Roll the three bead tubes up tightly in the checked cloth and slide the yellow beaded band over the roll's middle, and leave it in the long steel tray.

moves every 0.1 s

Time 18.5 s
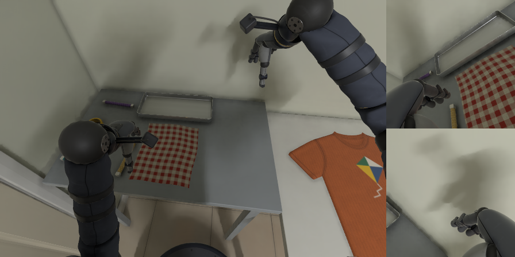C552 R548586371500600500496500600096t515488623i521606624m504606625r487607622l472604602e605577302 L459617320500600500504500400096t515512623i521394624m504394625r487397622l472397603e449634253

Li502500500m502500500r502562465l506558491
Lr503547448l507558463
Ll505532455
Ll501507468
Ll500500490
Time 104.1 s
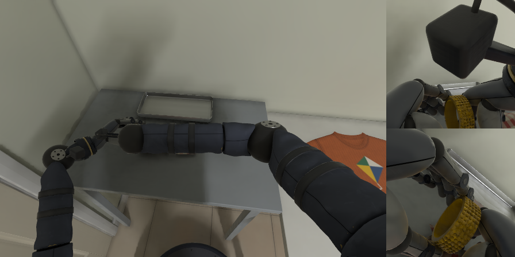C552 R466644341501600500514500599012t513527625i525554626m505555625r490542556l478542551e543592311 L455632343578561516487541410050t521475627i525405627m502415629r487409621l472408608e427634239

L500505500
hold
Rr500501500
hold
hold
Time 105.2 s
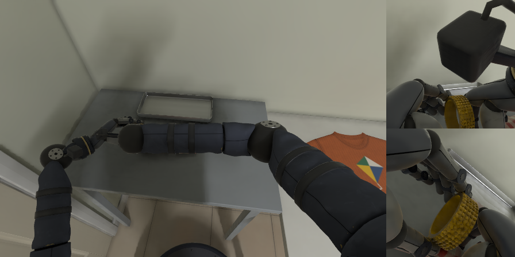C552 R466644341501600500514500599011t513528625i525553625m505555625r490543556l478542551e543592311 L453631343578561516487541410050t521476627i525405627m502415629r487409621l472408608e425634240

L474500503
L473510503
L478518503
L484518502
L491514501
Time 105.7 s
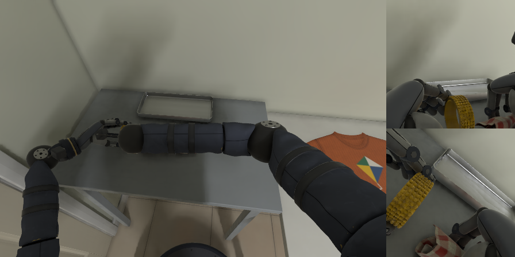C552 R466644341501600500514500599011t513528625i525553625m505555625r490543556l478542551e543592311 L440636344578560516487541410050t521476627i525405627m502415629r487409621l472408608e420632242

L496507501
hold
hold
hold
R501498500500500504500t504525492i497490496m500490495
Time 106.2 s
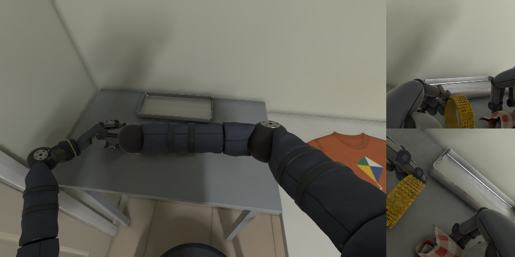C552 R466644341500600500514500599011t513528625i525553625m505555625r490543556l478542551e543592311 L439638345578561516487541410050t521475627i525405627m502415629r487409621l472408608e420632242

R501495500501500507500
R501492500502500508500
R501492499501500507500
R501495499501500505500
hold
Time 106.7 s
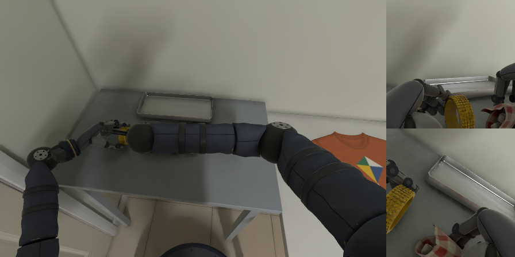C552 R466641341488599502514499599011t513528625i525553625m506555625r490543556l478542551e549593311 L439638345578561516487541410050t521476627i525405627m502415629r487409621l472408608e420632242

hold
hold
L504501499500502502500
L508502499500505504500
L512503499500507505500
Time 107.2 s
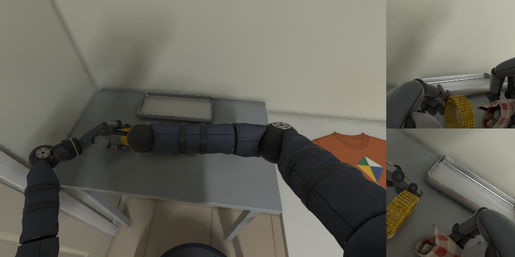C552 R466641341488599502514499599011t513528625i525553625m506555625r490543556l478542551e550593311 L442639344576564512481540410050t521475627i525405627m502415629r487409621l472408608e419632243

L514504499501507506500
L514504499501507506500
R500499500 L512503499500507506500
L509502499
L507501499500501501500
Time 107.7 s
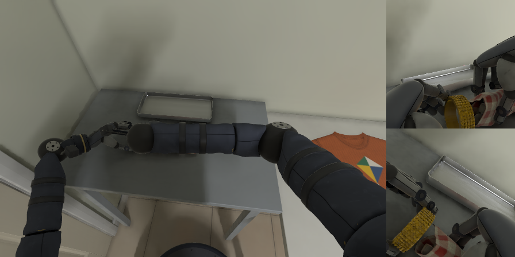C552 R466641341488599502514499599011t513528625i525553625m506555625r490543556l478542551e550593311 L448641343571570505468538413050t521475627i525405627m502415629r487409621l472408608e418631245

L506500498
L506500498
L506500499
L506500500
hold
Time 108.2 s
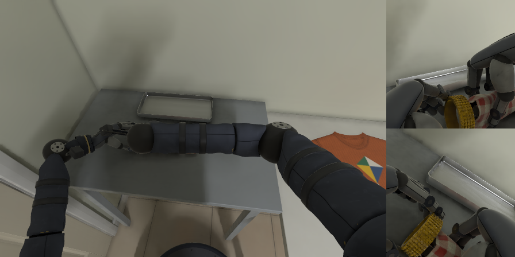C552 R466641341488599502514499599011t513528625i525553625m506555625r490543556l478542551e550593311 L451641343571570505468538413050t521475627i525405627m502415629r487409621l472408608e419631245

hold
L500500499
hold
hold
L500500500
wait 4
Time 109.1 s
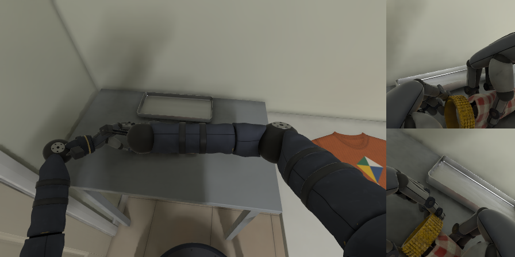C552 R466641341488599502514499599011t513528625i525553625m506555625r490543556l478542551e550593311 L451641343571570505468538413050t521475627i525405627m502415629r487409621l472408608e420631244

L500497498501499500500
L500495495501498500500
L500494494500498500500
L500494494500498501500
L501495496501498504500e503501495
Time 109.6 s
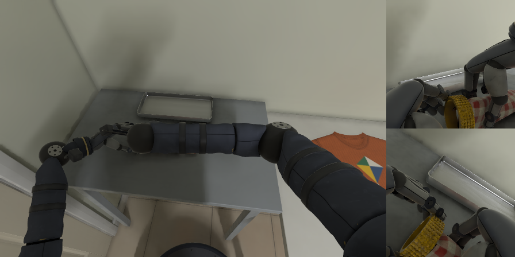C552 R466641341488599502514499599011t513528625i525553625m506555625r490543556l478542551e550593311 L451639341570571508470539413050t521475627i525405627m502415629r487409621l472408608e420632241

L503497498502498508500
L504497499502499510500
L503497499503499510500
L503497499503499510500
L503498499502499510500
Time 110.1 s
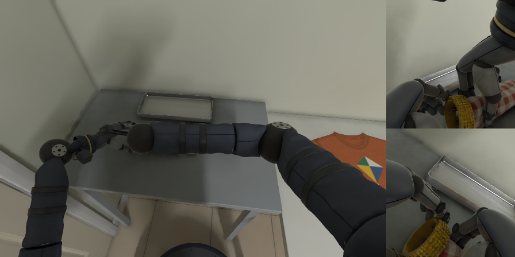C552 R466641341488599502514499599011t513528625i525553625m506555625r490543556l478542551e550593311 L452638340555582513466537414050t521475627i525405627m502415629r487409621l472408608e419632239

L502499500501499506500
hold
L500500500
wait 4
L500501500
L500503499500499500500
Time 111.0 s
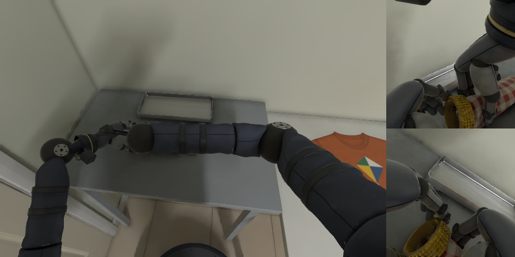C552 R466641341488599502514499599011t513528625i525553625m506555625r490543556l478542551e550593311 L452638340552584514465536413050t521475627i525405627m502415629r487409621l472408608e419632239

L500504499
L500504500500499500500
L501503500500499498500
L502503499500499496500
L503503498499498494500
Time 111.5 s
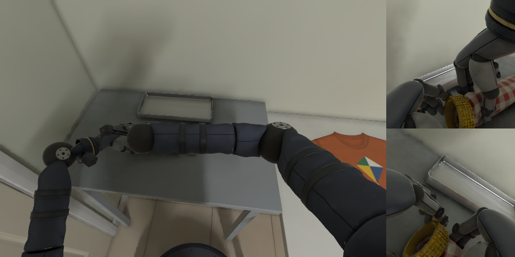C552 R466641341488599502514499599011t513528625i525553625m506555625r490543556l478542551e550593311 L453640340555582515469537413050t521475627i525405627m502415629r487409621l472408608e421632237

L504502499499498493500
L504502499499499493500
R500500500 L504502499499500493500
L503502499499500493500
L503502499499500494500
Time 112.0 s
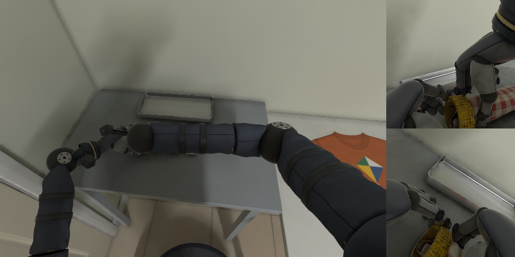C552 R466641341488599502514499599011t513528625i525553625m506555625r490543556l478542551e550593311 L455641339566574514475539411050t521475627i525405627m502415629r487409621l472408608e424633236

L503501499499500496500
hold
Rt503519495i498492498m500492497
hold
Rt503518495i498492497m499493497
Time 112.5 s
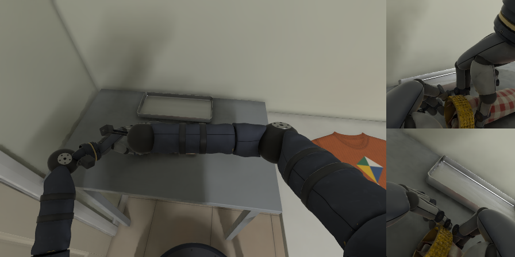C552 R466641341488599502514499599011t514528625i525554626m507555626r490543556l478542551e550593311 L456641339568572514476539411050t521476627i525405627m502415629r487409621l472408608e424634236

Rt502515496i498493497m499494497
Rt502516496m499493497
Rt503518495i497492497
Rt503520495i497491497m499492497
Rt503517496i498493498m499493497
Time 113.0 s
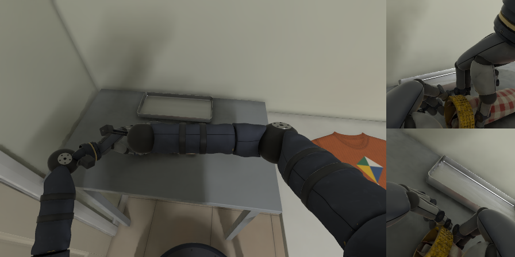C552 R466641341488599502514499599011t513528625i524554626m506555626r490543556l478542551e550593311 L456641339568572514476539411050t521475627i525405627m502415629r487409621l472408608e425634236

Rt503515497
Rt503515496
Rm500493497
Rt503516496
Rt499491500i500504501m499504500
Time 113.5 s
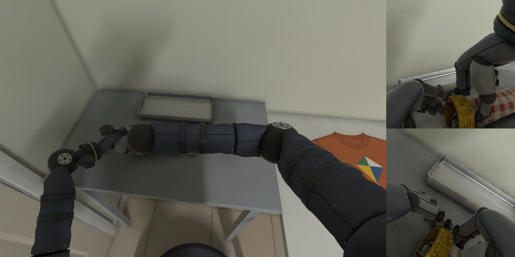C552 R466641341488599502514499599012t513528625i524554626m506555626r490543556l478542551e550593311 L456641339568572514476539411050t521476627i525405627m502415629r487409621l472408608e424634236

Rt498484500
Rt496479500i501509502
Rt496479499i501509502m499504500
Rt497480498i500509502m499504500
Rt498484497i500509501m499504499
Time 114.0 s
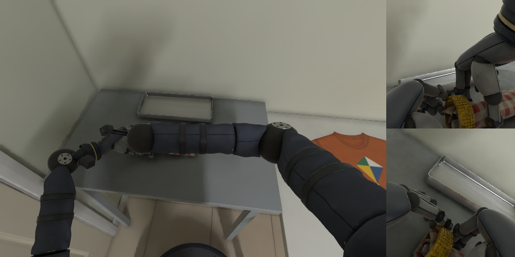C552 R466641341488599502514499599051t508498624i524566629m504562626r490543556l478542551e550593311 L456641339568572514476539411050t521476627i525405627m502415629r487409621l472408608e424634236

Rt498487497i501509501
Rt498488497i502508501
Rt499490497i503508500
Rt499495498i502509500
Rt500501500i498510500
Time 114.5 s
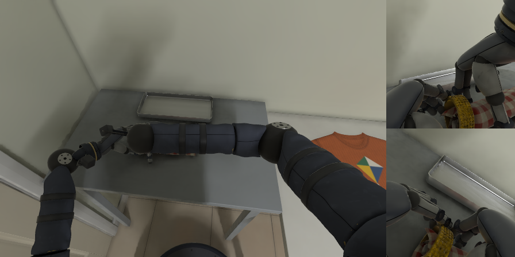C552 R466641341488599502514499599071t506484620i526575629m504564625r490543556l478542551e550593311 L455641339567572514476539411050t521475627i524405627m502415629r487409621l472408608e424634236

Rt501504502i498510500
Rt501506502i498509499
Rt501504501i497506499
Rt500502500
hold
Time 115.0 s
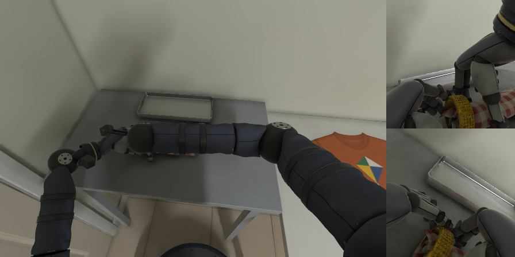C552 R466641341488599502514499599068t507490622i521582629m504564625r490543556l478542551e550593311 L456641339568572514476539411050t521475627i525405627m502415629r487409621l472408608e425634236

Rt500501501i499504500 L500500500
Rt500502501
Rt500501500i500504499
Rt500499500i500506499
Ri500509499
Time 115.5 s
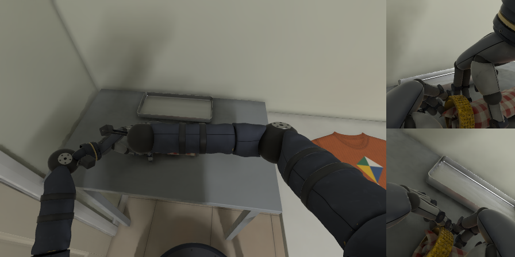C552 R466641341488599502514499599072t507489623i521589628m504564625r490543556l478542551e550593311 L456641339567573514476539411050t521475627i525405627m502415629r487409621l472408608e425634236

Ri500509499
Ri500508498
Ri500504499
Ri501507498
Ri501508497
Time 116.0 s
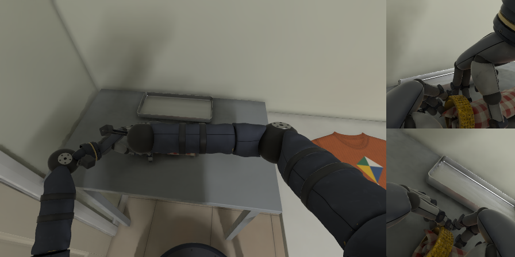C552 R466641341488599502514499599078t507489622i521601626m504564625r490543556l478542551e550593311 L456641339567573514476539411050t521475627i525405627m502415629r487409621l472408608e424634236

Ri501507498
Ri500509497
Ri500509497
L502500499500500499500
L505501498500500498500
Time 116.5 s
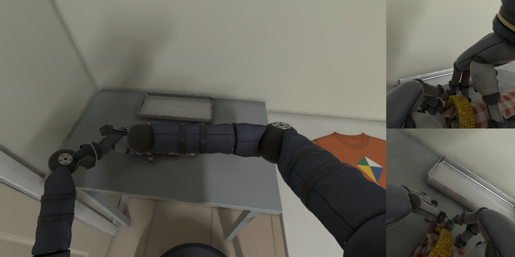C552 R466641341488599502514499599083t507489622i522612622m504564625r490543556l478542551e550593311 L456641339568572514476539411050t521475627i525405627m502415629r487409621l472408608e425634236

Ri500504498 L506502498500500497500
L506501499
L506501499500500498500
Ri501504498 L506501498499500498500e499500498
L504501498499500498500e497499498
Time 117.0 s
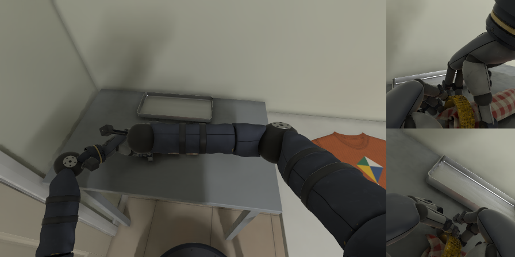C552 R466641341488599502514499599085t507489622i522614621m504564625r490543556l478542551e549593311 L459642338571569513478540411050t521475627i525405627m502415629r487409621l472408608e426634234

L502500499
Ri500503498
hold
hold
Rt508511502i501479505m502524501r500498507l501498506
hold
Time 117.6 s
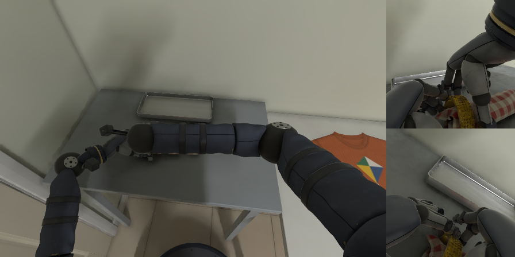C552 R466641341488599502514499599083t509492623i523610622m504569626r490542558l479541552e550593311 L460642338572569513478540411050t521475627i525405627m502415629r487409621l472408608e426634234

R501500500i501483503
R505500500m501511499
R510500500r500500502l500500502
R517500500
R522500500500500499500m500502500r500500502l500500502
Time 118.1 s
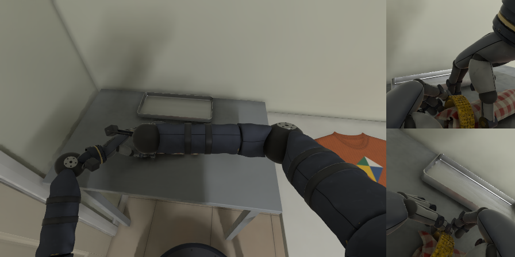C552 R470641341488599502514499599078t515500624i523593625m506592625r490541564l479539558e554594311 L460642338572569513478540411050t521475627i525405627m502415629r487409621l472408608e426634234

R523499499499498497500r500499501e520495503
R522499498499497496500r500499501e519493503
R522500498499496495500e518495502
R522501497499496495500e517496501
R521503498499496495500
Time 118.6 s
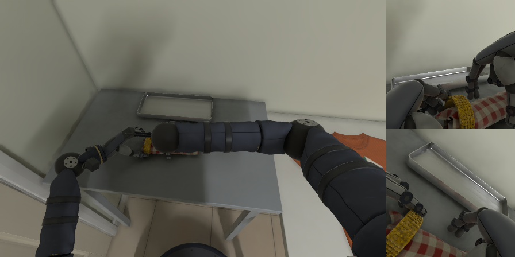C552 R483641340496600501508500600078t515500624i523593625m506593626r490540566l479539559e565591312 L460642338572569513478540411050t521475627i525405627m502415629r487409621l472408608e426634234

R519505498499497496500
R512506498500498497500
R505507499
hold
hold
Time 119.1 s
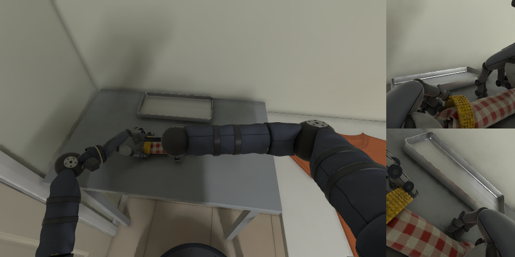C552 R489644340500600500505500600078t515500624i523593625m506593626r490540566l479539559e569592311 L460642338572569513478540411050t521475627i525405627m502415629r487409621l472408608e426634234

hold
Rm500499500
Rt500509500i500491500m500491500
R500500500500498500500t500511500i500488500m500488500
Rt500511500i500489500m500488500
R501501500500498500500t500510500i500489500m500488500
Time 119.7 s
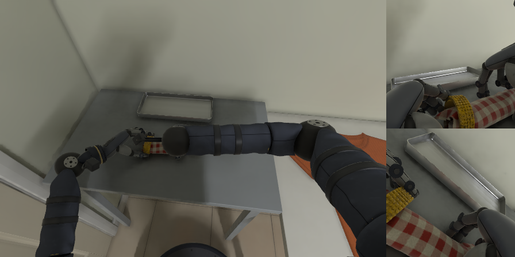C552 R489644340500600500503500600054t515511625i523581626m506580626r490540566l479539559e569592311 L460642338572569513478540411050t521475627i525405627m502415629r487409621l472408608e426634234

Rt500510500i500489500m500489500
Rt500509500i500495500m500494500
Rt500499500i500498500m500499500
Rt500502499i500496499m500496499
Rt500507499i500493499m500494499r500500497l500500497
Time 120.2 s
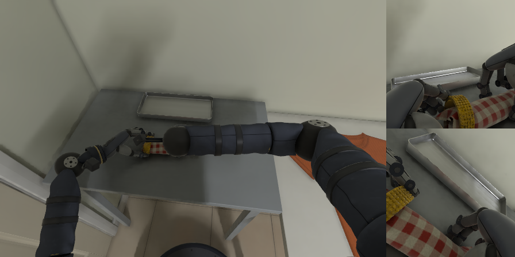C552 R489645340500600500502500600037t515519624i523571625m506571625r490540566l479539559e570591311 L460642338572569513478540411050t521475627i525405627m502415629r487409621l472408608e426634234

hold
Rt500507499i500496500m500495499r500500497l501500497
Ri500497500m500496499r500500497l501501498
Rt500502500m500497500l501501498
Rt500501500r500501497l500500498
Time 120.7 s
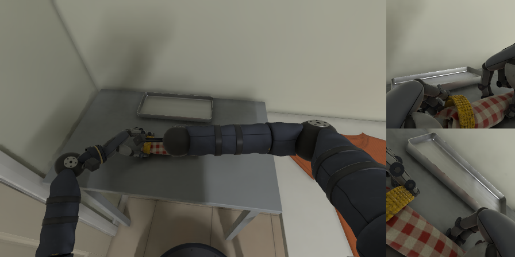C552 R489645340500600500502500600025t515525624i523565625m506566625r490540561l479540555e570592311 L460642338572569513478540411050t521475627i525405627m502415629r487409621l472408608e426634234

Rt500500501r500501499l500500499
Rr500501500l500500501
Rr500500502
Rm500498500r500500503l500499502
Rl500499502
Ri500499501r500500502
